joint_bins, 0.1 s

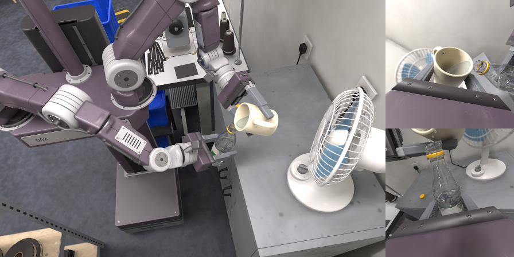R joints -60 79 55 95 41 61, 227 460 120, -29 83 -48, 96 28 -9, 58. L joints 100 40 136 100 76 -62, 252 539 262, 91 35 -23, -4 -46 -89, 78. Torso joints 808. Camera 625 354 855, -55 0 -83, 14 99 -9

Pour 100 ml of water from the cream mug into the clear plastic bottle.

128 128 127 128 128 129 120 133 140 116 124 129 141 157 128
